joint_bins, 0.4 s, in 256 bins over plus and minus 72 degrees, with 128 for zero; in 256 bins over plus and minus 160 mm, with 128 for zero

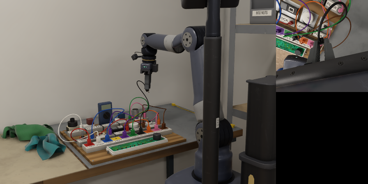R joints 5 21 67 2 88 -41, 511 -34 225, 7 3 -100, 58 -81 2, 13. Torso joints 424. Base. Camera -724 911 547, 79 -57 -22, -59 -81 -3

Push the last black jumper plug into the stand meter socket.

119 133 130 143 100 134 0 128 128 128 128
